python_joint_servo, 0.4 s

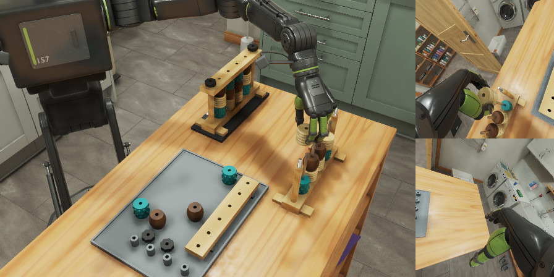R joints 91 33 -55 87 -121 100 -138, 580 -179 341, 0 0 -100, 100 0 0, 96, tips 15 -12 123, 21 106 124, 4 106 125, -13 107 122, -28 104 102. L joints 111 60 -111 58 101 -56 -1, 605 515 229, 0 0 -100, -100 -5 0, 34, tips 15 -20 124, 24 -70 126, 6 -69 125, -10 -43 56, -22 -42 51. Torso joints 454. Base. Camera 1302 27 938, -71 24 -66, 34 94 -2
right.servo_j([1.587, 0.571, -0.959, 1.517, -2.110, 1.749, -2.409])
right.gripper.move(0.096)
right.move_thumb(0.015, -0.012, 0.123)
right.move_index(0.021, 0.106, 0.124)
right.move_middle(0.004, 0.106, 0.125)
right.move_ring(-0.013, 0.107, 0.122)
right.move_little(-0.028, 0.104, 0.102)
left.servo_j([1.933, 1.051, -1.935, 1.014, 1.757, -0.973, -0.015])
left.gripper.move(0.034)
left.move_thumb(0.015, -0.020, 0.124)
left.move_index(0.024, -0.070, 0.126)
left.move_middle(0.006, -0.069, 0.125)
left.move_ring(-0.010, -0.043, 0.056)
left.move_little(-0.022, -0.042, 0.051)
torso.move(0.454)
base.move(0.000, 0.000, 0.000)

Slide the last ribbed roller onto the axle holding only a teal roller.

right.servo_j([1.588, 0.571, -0.959, 1.516, -2.110, 1.750, -2.409])
left.servo_j([1.933, 1.045, -1.934, 0.963, 1.786, -0.977, -0.081])
left.gripper.move(0.020)
left.move_thumb(0.016, -0.034, 0.121)
left.move_index(0.023, -0.061, 0.124)
left.move_middle(0.006, -0.063, 0.124)
left.move_little(-0.021, -0.041, 0.052)
